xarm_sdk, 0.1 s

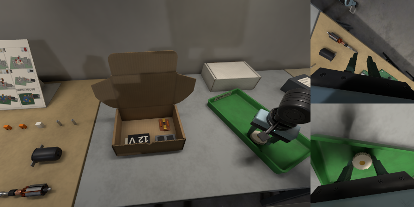R 419 -429 27, 13 -14 -98, 73 68 0, 55. L 252 473 170, 1 1 -100, -42 91 0, 30. Base. Head -5 46. Camera 178 -7 498, 69 -6 -72, -9 -100 0
right.set_servo_cartesian([419.2, -429.4, 27.2, 180.0, 11.1, 133.1])
right.set_gripper_position(423)
left.set_servo_cartesian([251.9, 472.6, 170.1, 179.8, 0.7, -155.4])
left.set_gripper_position(228)
base.move(0.0, 0.0, 0.0)
head.move(-5.0, 46.1)

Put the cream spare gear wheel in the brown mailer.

right.set_servo_cartesian([419.6, -425.4, 75.2, 180.1, 11.1, 133.1])
right.set_gripper_position(349)
left.set_servo_cartesian([251.5, 472.8, 170.0, 179.8, 0.7, -155.4])
